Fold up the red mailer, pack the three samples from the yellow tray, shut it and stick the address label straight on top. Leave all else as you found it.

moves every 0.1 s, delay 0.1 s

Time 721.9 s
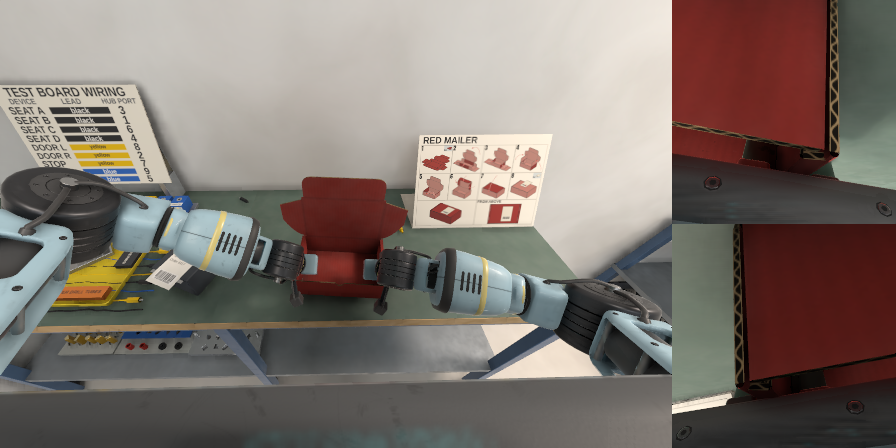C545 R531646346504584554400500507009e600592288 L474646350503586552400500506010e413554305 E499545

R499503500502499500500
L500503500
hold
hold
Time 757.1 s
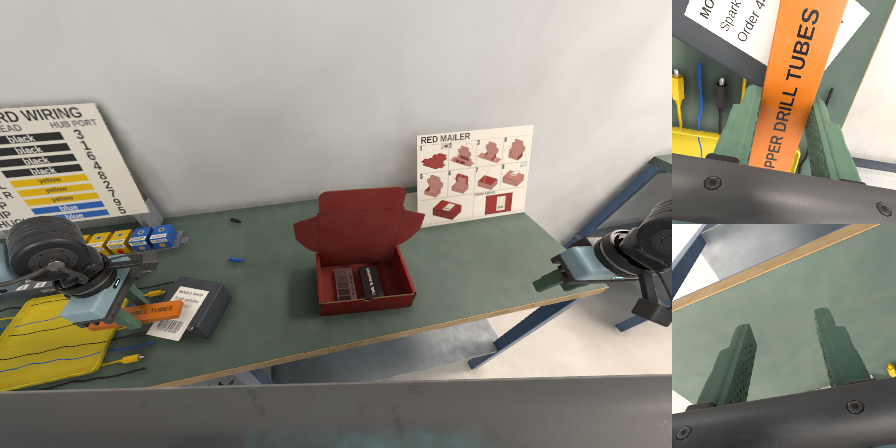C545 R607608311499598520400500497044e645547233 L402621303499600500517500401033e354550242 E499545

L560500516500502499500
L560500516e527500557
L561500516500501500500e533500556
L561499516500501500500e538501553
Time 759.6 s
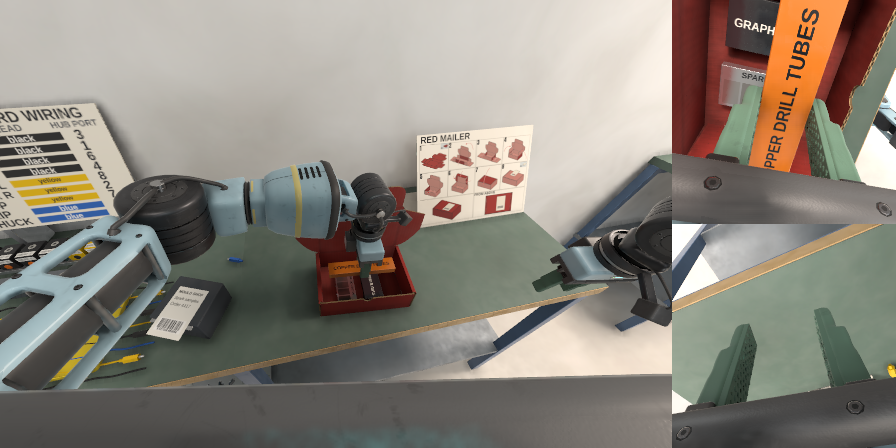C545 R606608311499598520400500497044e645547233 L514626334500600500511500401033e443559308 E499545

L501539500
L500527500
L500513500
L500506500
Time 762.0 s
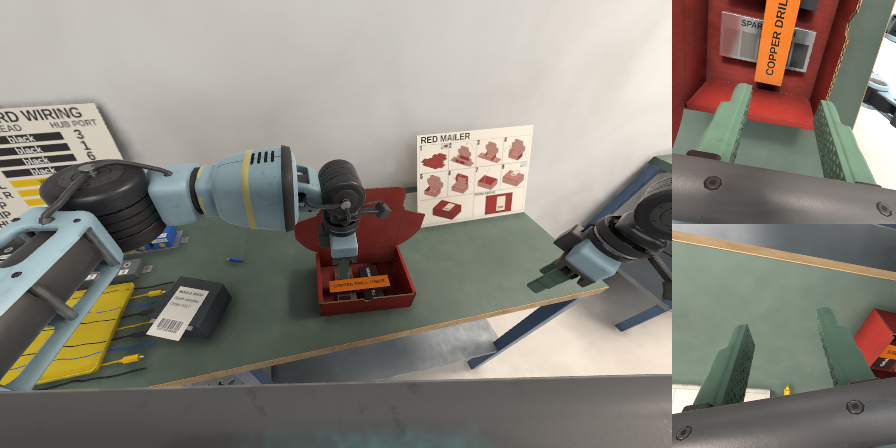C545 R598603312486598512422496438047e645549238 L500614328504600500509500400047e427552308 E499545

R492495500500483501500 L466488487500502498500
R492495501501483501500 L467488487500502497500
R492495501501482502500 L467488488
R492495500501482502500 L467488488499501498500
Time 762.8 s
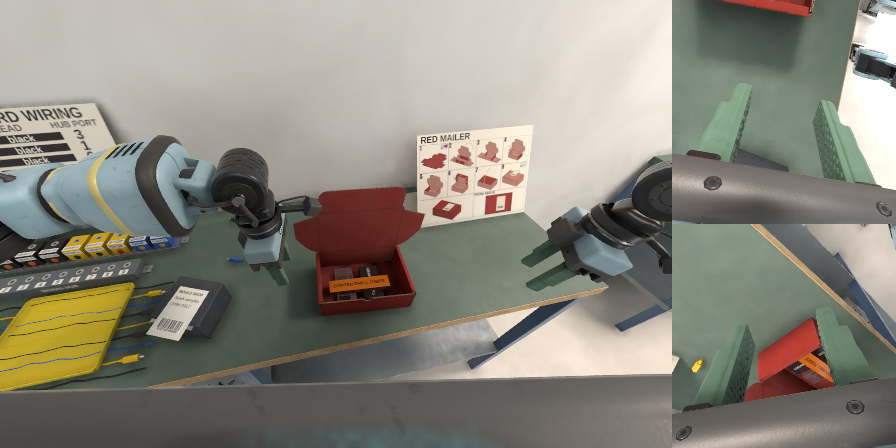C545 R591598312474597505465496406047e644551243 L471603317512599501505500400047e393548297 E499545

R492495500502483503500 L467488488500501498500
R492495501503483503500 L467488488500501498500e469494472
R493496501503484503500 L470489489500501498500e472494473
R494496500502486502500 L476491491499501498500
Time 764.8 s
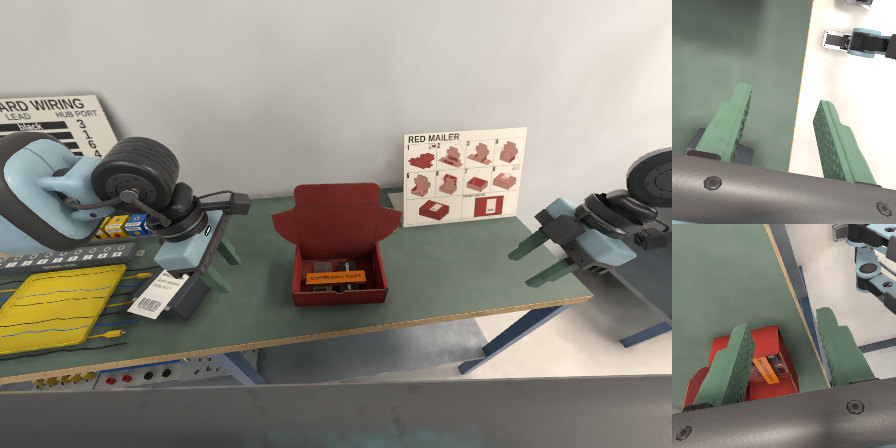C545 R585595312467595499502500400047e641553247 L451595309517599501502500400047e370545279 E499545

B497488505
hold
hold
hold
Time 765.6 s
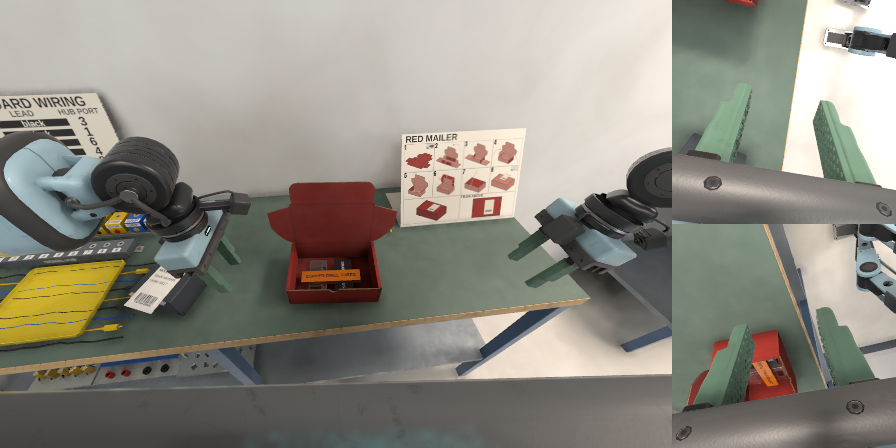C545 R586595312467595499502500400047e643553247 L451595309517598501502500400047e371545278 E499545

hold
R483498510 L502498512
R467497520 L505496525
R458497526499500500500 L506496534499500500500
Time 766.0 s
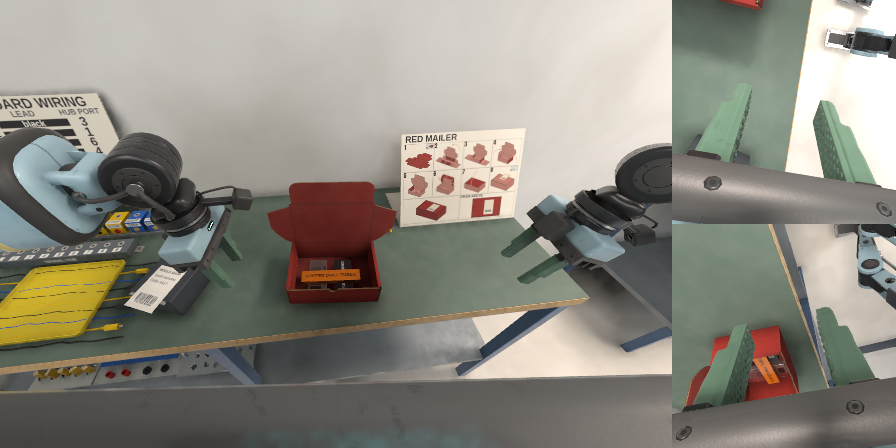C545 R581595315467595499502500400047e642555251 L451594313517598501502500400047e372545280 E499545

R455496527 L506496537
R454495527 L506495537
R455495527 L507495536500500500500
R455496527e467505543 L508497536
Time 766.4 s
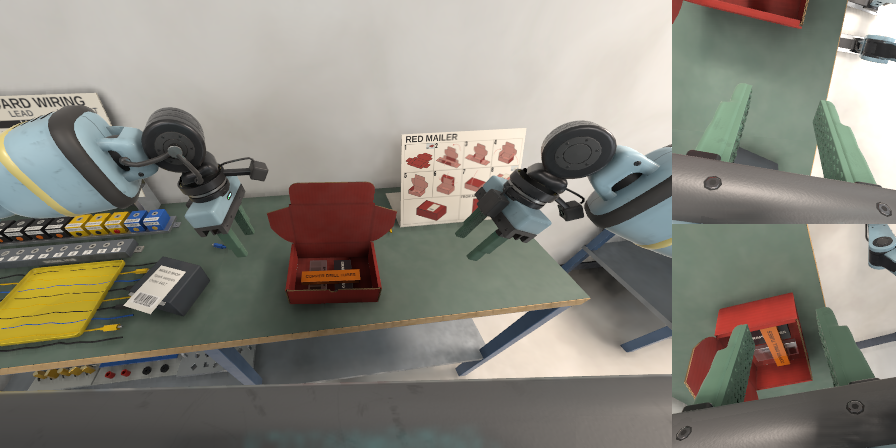C545 R561593327468595498502499400047e632563271 L454593329517598499502499400047e379545286 E499545

R456497528e465501540 L508500537500500500500
R459498532499500501500 L508501537
R463499537 L508502536500500500500
R471502542 L509504536e526498516
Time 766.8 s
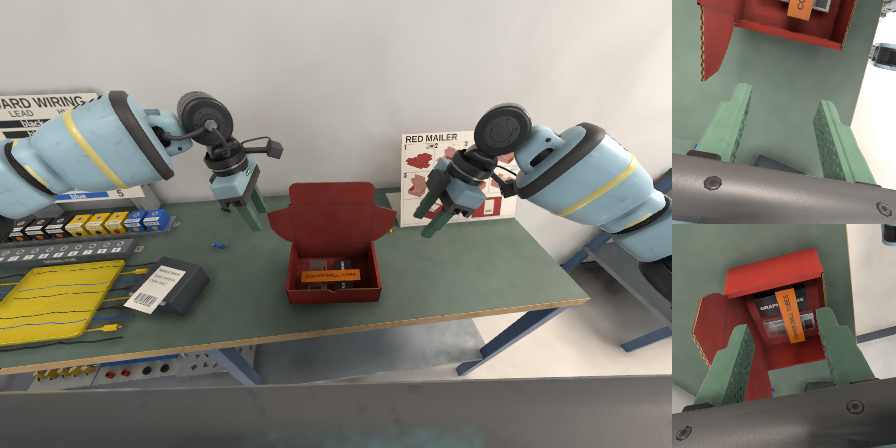C545 R543592340467594497502498400047e616564289 L458592345517598498502498400047e389544294 E499545

R479505546 L509504535
R485505543 L508503530
R489505535 L506503522
R495503520 L503502512
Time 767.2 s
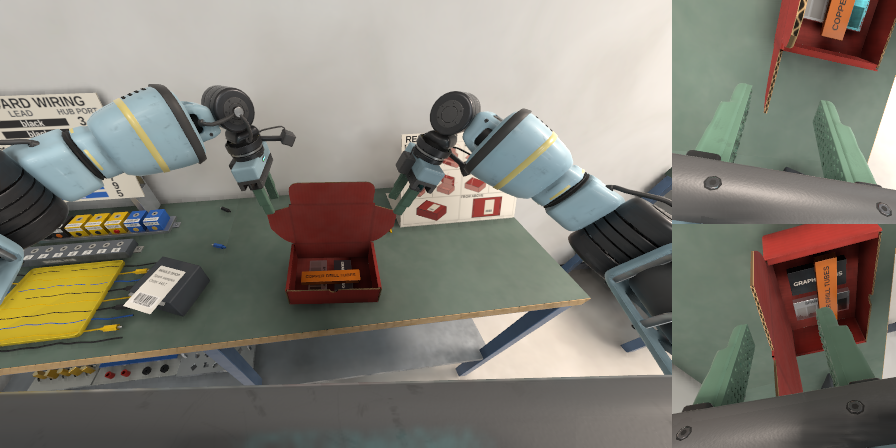C545 R534593357467594496503497400047e599563301 L461594357517598498502498400047e401544301 E499545

R499501507
hold
hold
R501513499501500500500 L498513499
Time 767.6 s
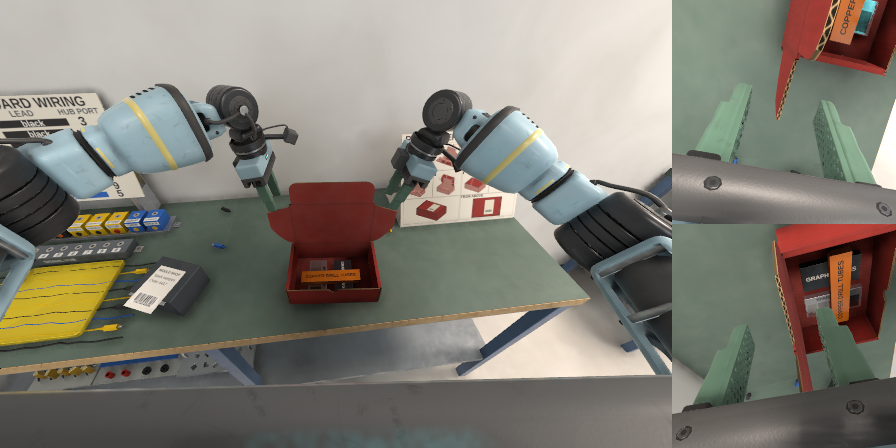C545 R532594362467594497503498400047e595562304 L461594361517598499502498400047e404545302 E499545

R501526499502500500500 L497526498501500500500
R501530499 L496530497502500500500
R500524498502500500500 L497524498
R500515498 L497514499
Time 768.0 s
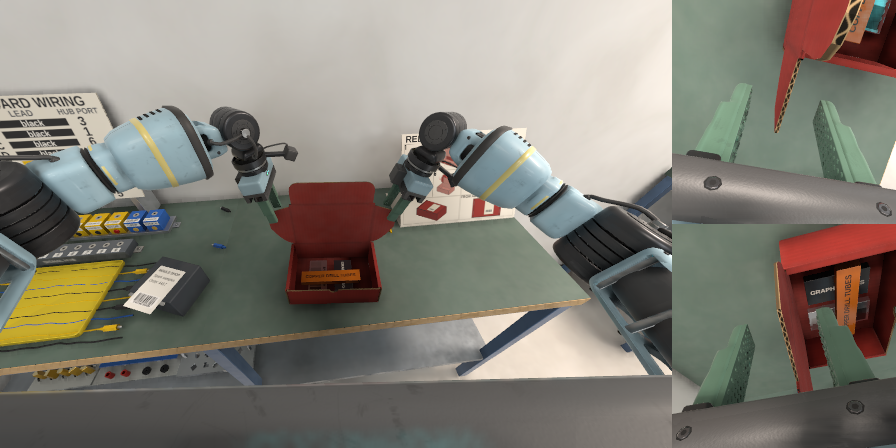C545 R533604361467594499503500400047e596567302 L460604360517598500502500400047e401549301 E499545

L499505499
hold
hold
R500500500500500500460 L500501500500500500460
R500500500500500500460 L501500500500500500460
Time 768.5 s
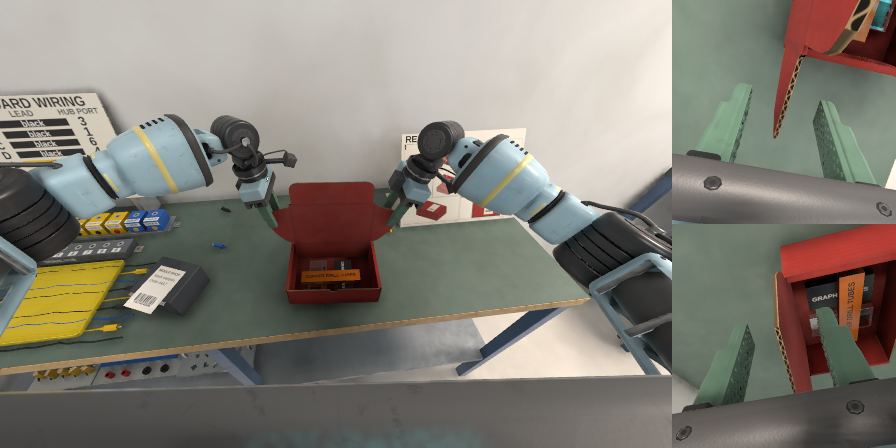C545 R533606361467595500503501400047e597569301 L460607359517598501502500400047e400551301 E499545

R500500500500500500460 L500500500500500500460
R500500500500500500471 L500500500500500500468
L500500500
hold
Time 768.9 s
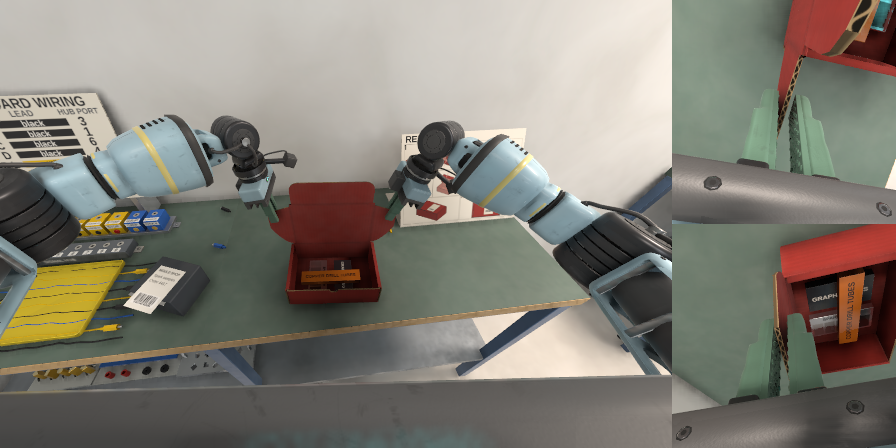C545 R533606361467595500503501400003e597569301 L460607359517598501502500400003e400551301 E499545

R500500500500501500500 L500500500500499500500
R500500498500507500500e505497498 L501500498500493500500
R499500496500513500500 L501500496500487500500
R499500495500516500500 L501500494500483500500
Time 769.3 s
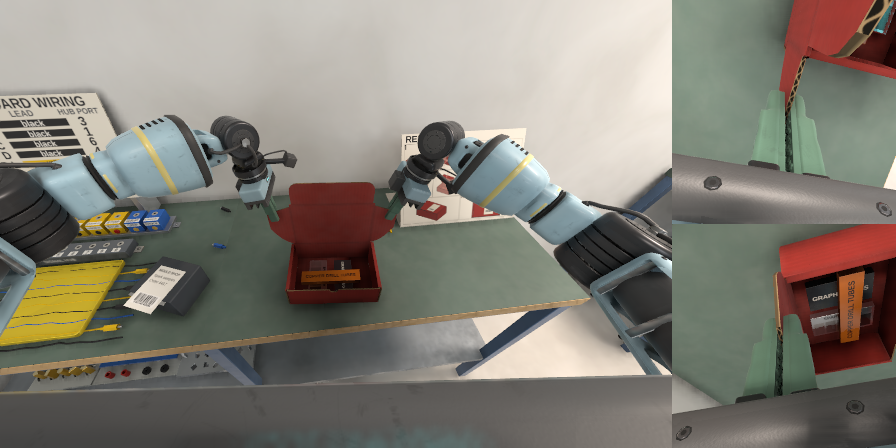C545 R533606361467595501498500400002e598569301 L460607359517598502507501400002e400551300 E499545

R499500494500518500500 L502500494500482500500
R498500494501519500500 L502500494500482500500
R497500493501518500500 L503500494500481499500
R497500493501518501500 L503500493500481499500
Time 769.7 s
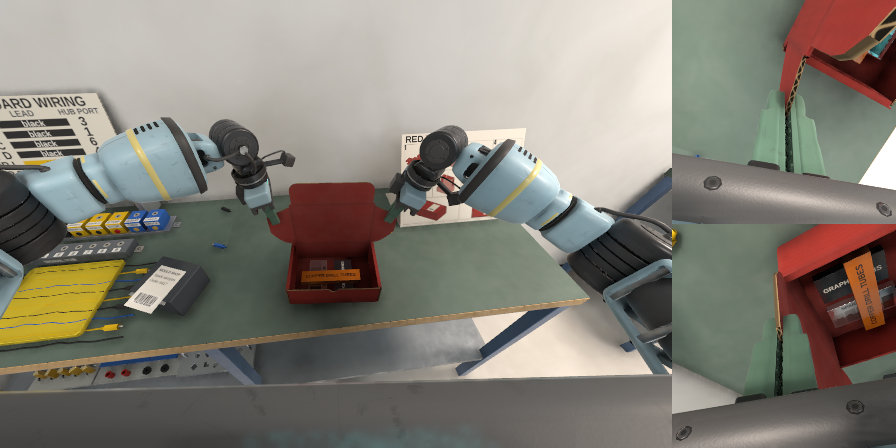C545 R532607358469595510472501404002e602570298 L460607357516598507532501405002e397550299 E499545

R497500494501518501500 L503500494501481499500
R496500494501518501500 L504500494501481499500
R495500494501518501500 L504500495501482499500
R495500494501518501500 L504500495501482499500
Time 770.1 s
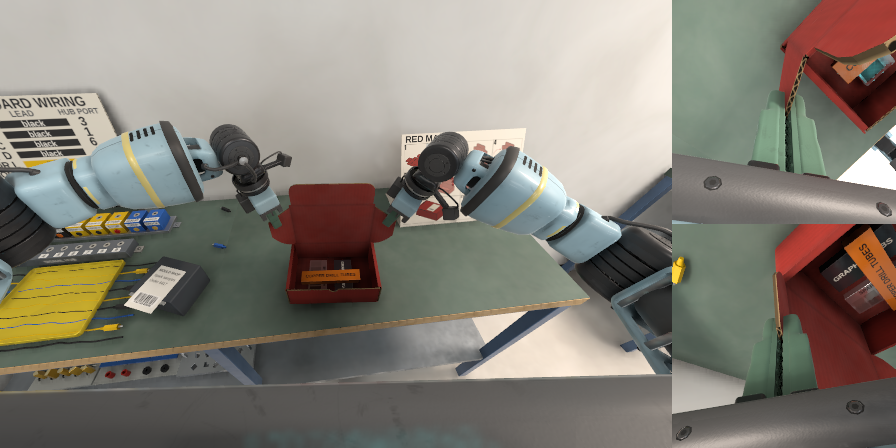C545 R531607356473594520446502416002e604572296 L462607354514598513557502418002e395550298 E499545

R495500494502518501500 L505500495501481499500
R494500494502518501500 L505501495502481499500e500496500
R494500494502518502500 L505501495502482499500
R494501494503517502500 L505501495502482499500
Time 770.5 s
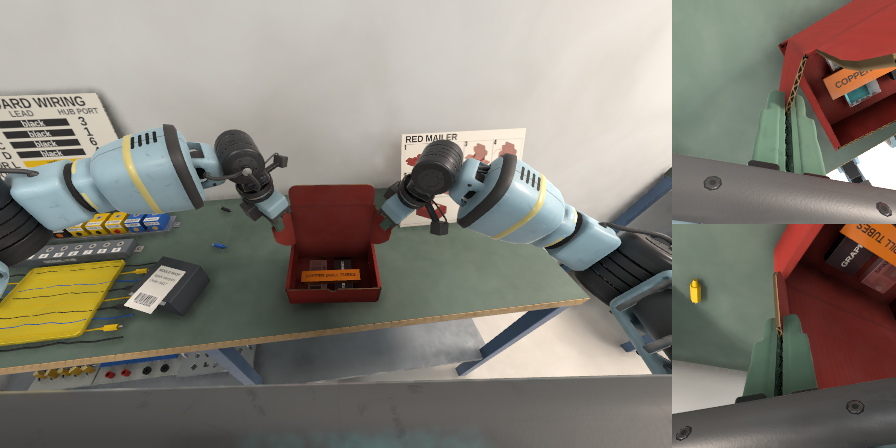C545 R529607353479593529425504434002e604573296 L463607351511598519578503437002e394549298 E499545

R494501494503517502500 L506501495503482498500
R493501494503517502500e495503502 L506501495503482498500
R493501494503518502500 L506501495503482498500
R493502494504517503500 L506502495504482498500
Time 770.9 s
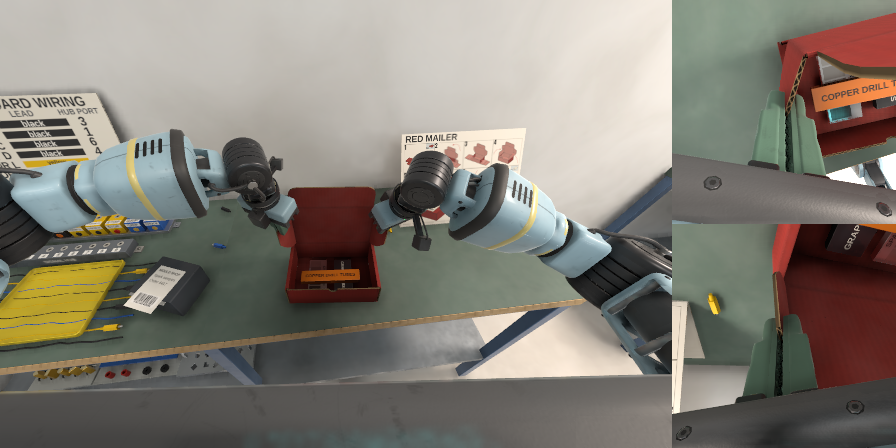C545 R527607350486591538410504457002e602575296 L466608349506597525592504461002e395549298 E499545

R493502494505517503500 L506502495505482497500
R493502494505517503500 L506502495505482497500
R493503495505516504500 L506503495506483497500
R493504494507515504500 L506504494508484497500
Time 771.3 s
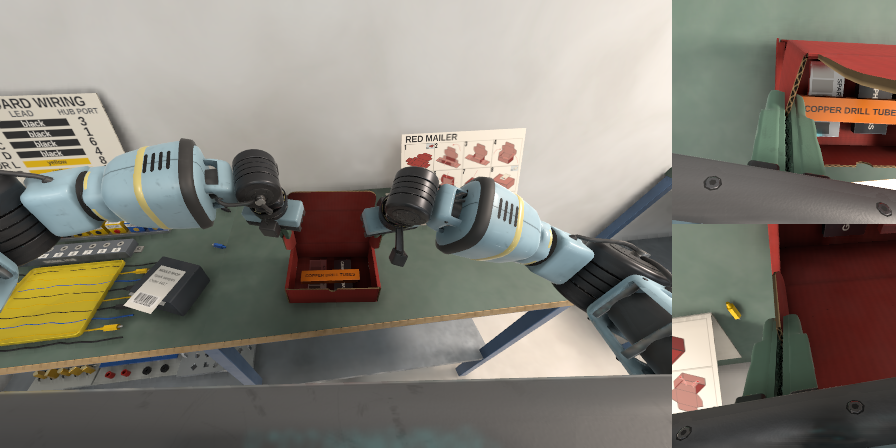C545 R525608348494589546402503481002e598579297 L468608347503595532599502484002e397550299 E499545

R494505492509514504500 L505505493510485497500
R495507490512511504500 L504507491512489497500
R496509489514507503500 L503509490515492498500e500508499
R498511488516504503500 L502511489516495498500e500510499
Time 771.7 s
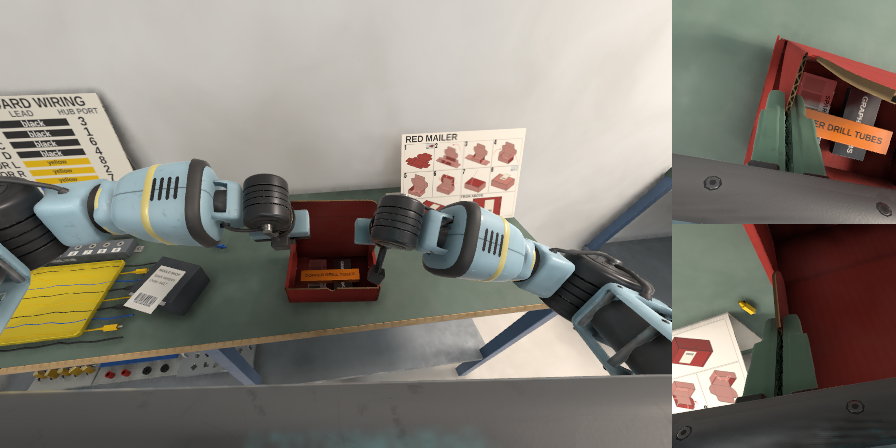C545 R523611345502580560400498505002e595584295 L471611344498588547600498509002e398553299 E499545

R499513487517501502500e507514488 L501513488517498499500
R499514488517500501500e507514488 L501514488517499500500
R499514489516500501500e505514488 L501514490516500500500
R500512491513499501500 L501512492513500500500
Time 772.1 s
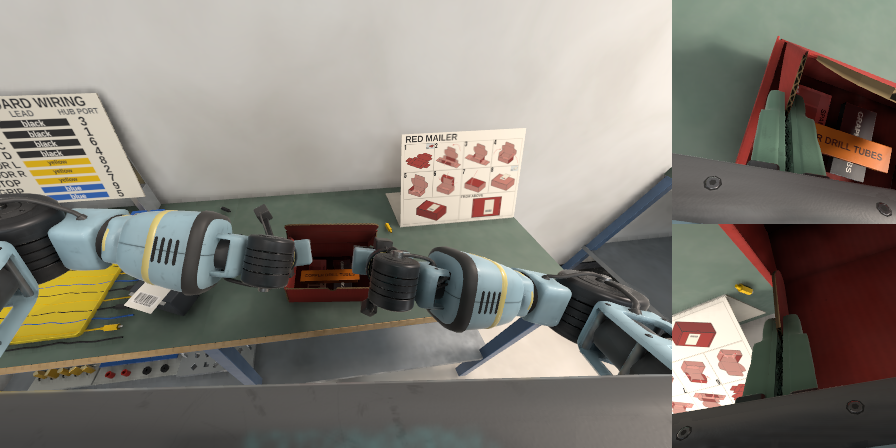C545 R522615341503563577400495508002e597591291 L471615339496575566599494513002e399559299 E499545

R500510494510499501500 L501510494510500500500e508505503
R499509495508499501500 L503509495508501500500e519480512
R499509495508499501500 L503509495508501500500e538455521
R500510495509499501500 L502511495509501501500e558445522
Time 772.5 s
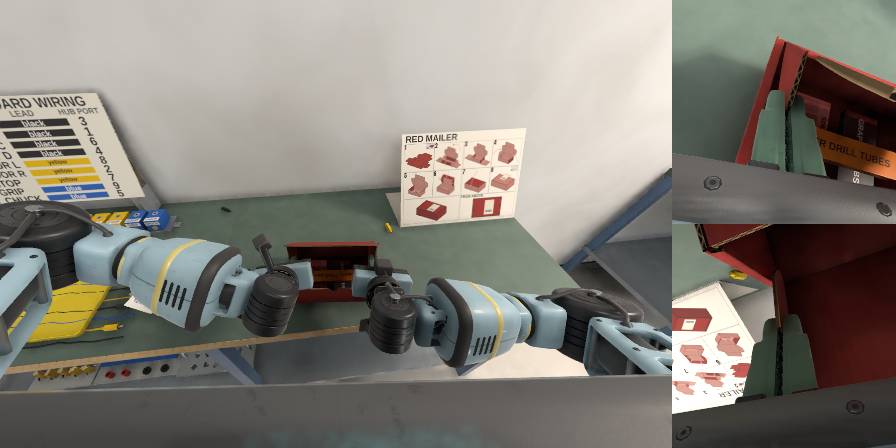C545 R522620337503544590401492507002e598596287 L472620336496558581599491512002e403560301 E499545

R499510495509499501500 L500510496509501501500e562456515
R499506497505499500500 L500506498505501501500e539477507
Le513492502
hold
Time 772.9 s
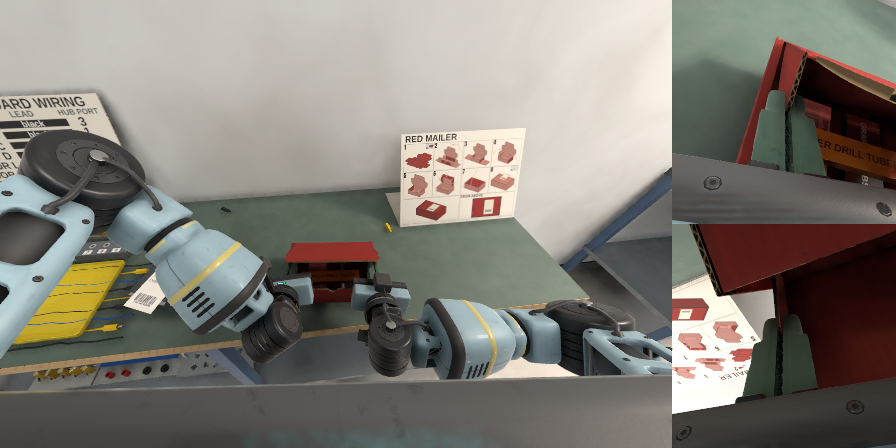C545 R522623336503532595401491506002e597599284 L471624334496546589599490510002e424543308 E499545

hold
L500501500499500500520
hold
hold
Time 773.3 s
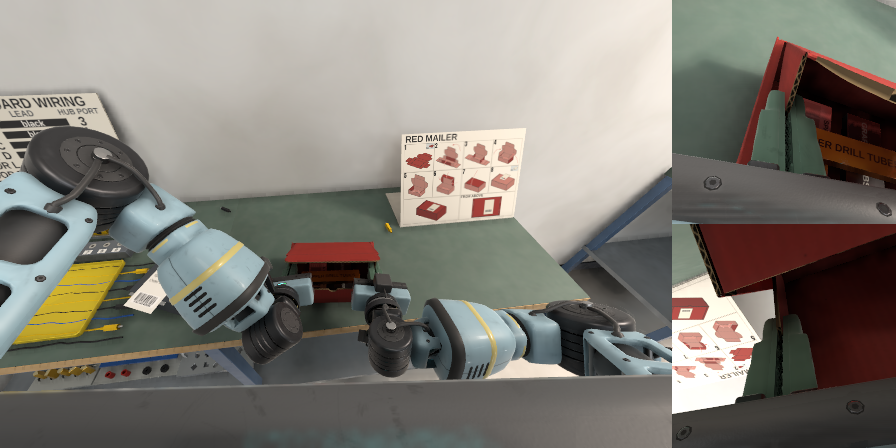C545 R522623336503532595401491506002e598599284 L471624334496547588599490510006e425543308 E499545

hold
L499497497
L496488485497501501500
L493481475494502503500
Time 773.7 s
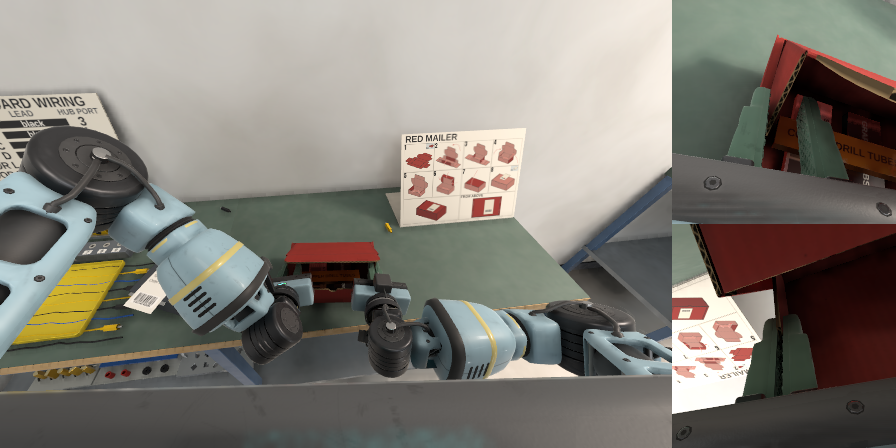C545 R522623336503532595401491506002e598599284 L471624334496547588599490510022e425542308 E499545

L491482479490503503500e478479493
L490488487485503503500e466482490
L490493493483504502500e461486487
L491495495483504502500e463488486
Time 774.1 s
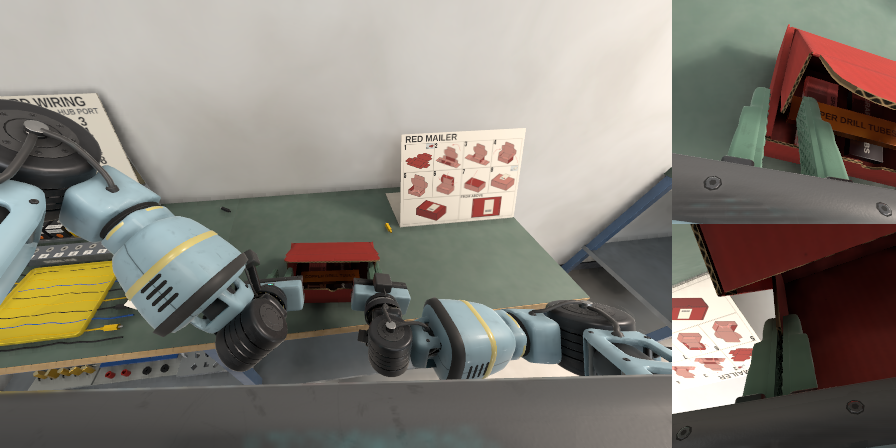C545 R522623336503532595401491506002e598599284 L468616325497560580600496507022e415534305 E499545

L491494497483504502500e469485484
L491494497483504502500e472486484
L491495496483504502500e474490485
L490495495482504503500e480489486
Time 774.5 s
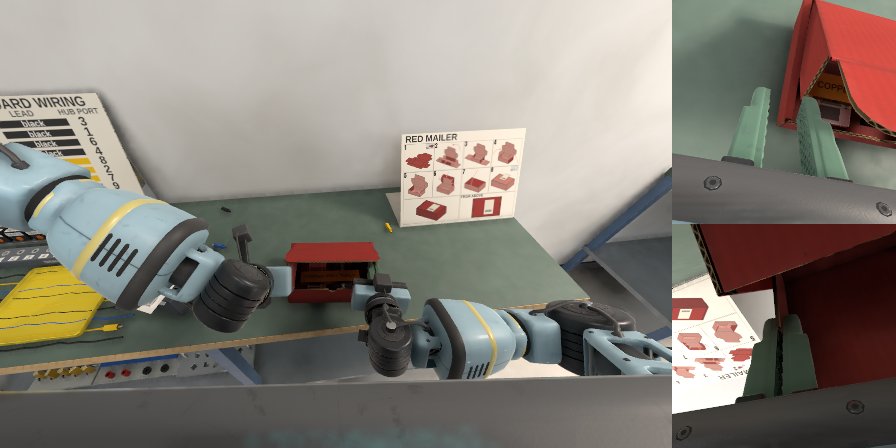C545 R522623336503532595401491506002e598599284 L464614323499578562600500501022e401528299 E499545

L490493496483504503500e486484487
L492492496483503502500e492483489
L494486496483501501500e494483490
L499475497483499500500e497481490
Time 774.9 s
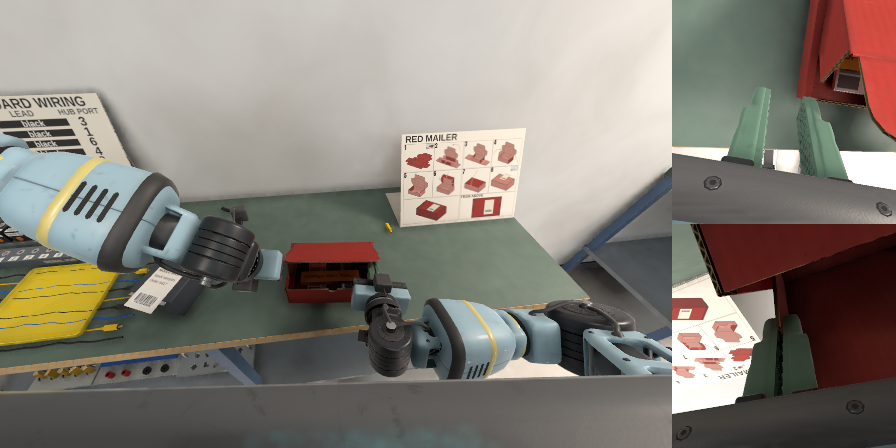C545 R522623336503532595401491506002e598599284 L460611321499592540600503495022e394522293 E499545

L505464497483496499500e500480491
L514459500485494498500
L528474506489495499500
L540492512493497500500
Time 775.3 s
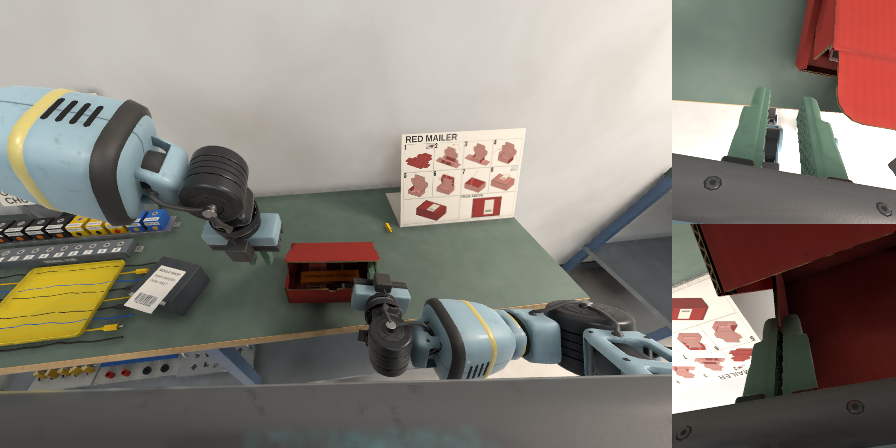C545 R522623336503532595401491506002e598599284 L463597321500599517600500500022e395514290 E499545

L545504515495499500500
R500501500499499501500 L543510513e542507520
L532515502499500500500e532506513
L520517493e519506508
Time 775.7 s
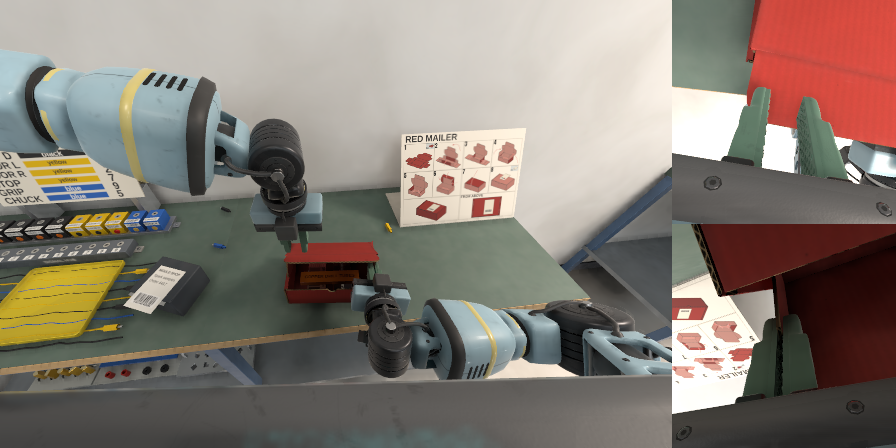C545 R522623335503532595401491506002e598599284 L481596326500600509600500502022e412516298 E499545

L509510493e508503503
Le501501501
hold
L499501500
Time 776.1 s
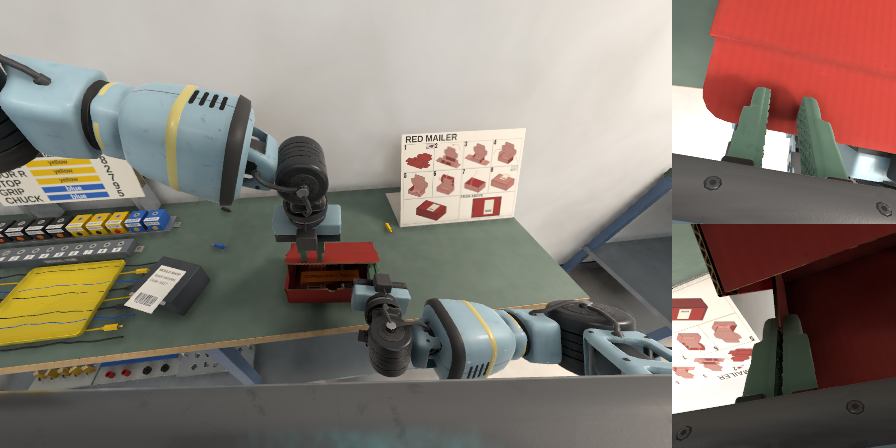C545 R522623336503532595401491506002e598599284 L486601325499600509600500502022e418518301 E499545

hold
R500501500499499500520 L500501500500500500478
hold
L500500500
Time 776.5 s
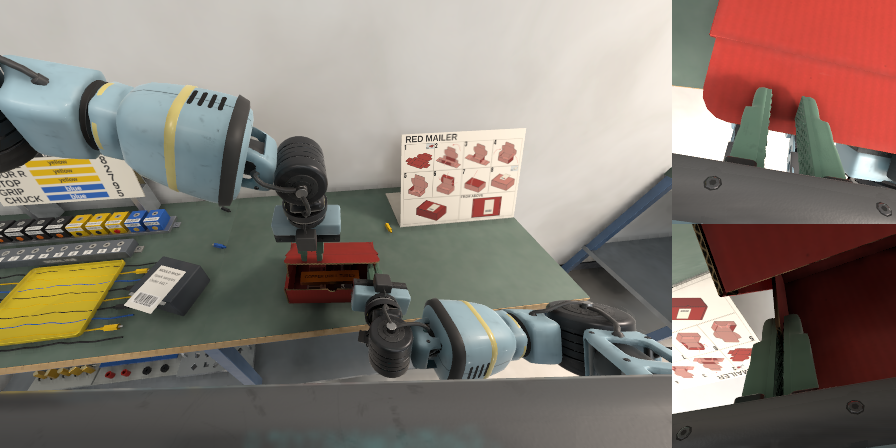C545 R522624336502532595401491505010e598599284 L486601325500600509600500502013e418518301 E499545

hold
R500497497497500500500
R503488485489499499500
R508480475480497497500
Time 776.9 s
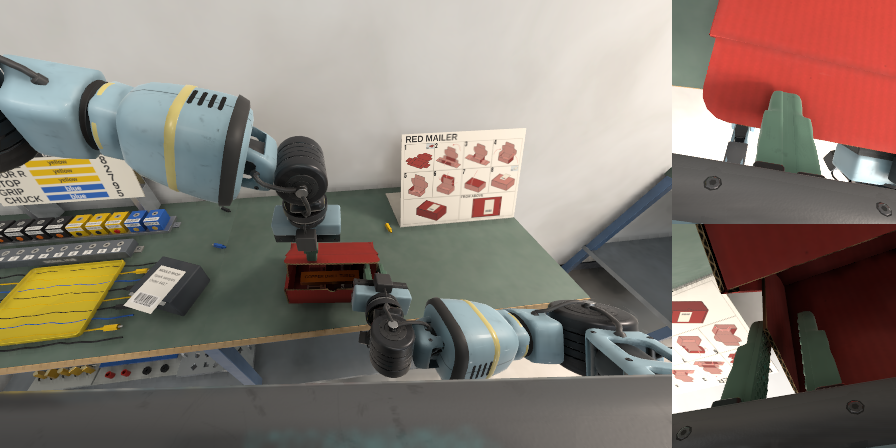C545 R522623334502536593400492505022e598599284 L486601324500600509600500502000e418518301 E499545

R513480478475494495500
R517484485472493494500
R520486489471492493500e514486500
R521487491471491492500e510492498
